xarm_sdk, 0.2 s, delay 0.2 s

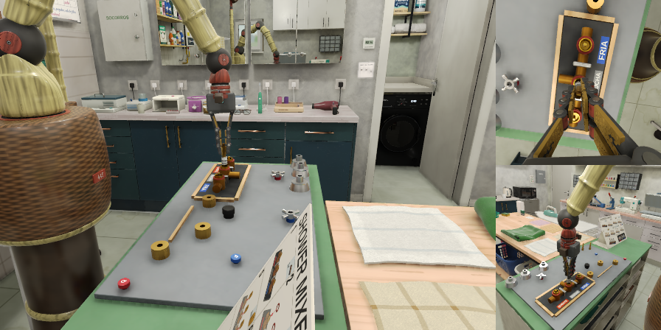R 545 184 1009, 4 -12 -99, -98 -19 -2, 9. Base. Camera 778 -817 1307, -14 93 -33, 99 14 -2
arm.set_servo_cartesian([545.1, 183.7, 1009.1, -178.9, -7.2, -78.9])
arm.set_gripper_position(60)
base.move(0.0, 0.0, 0.0)

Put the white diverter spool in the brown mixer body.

arm.set_servo_cartesian([544.1, 181.7, 991.9, -179.0, -7.3, -78.4])
arm.set_gripper_position(0)
base.move(0.1, 0.0, 0.0)
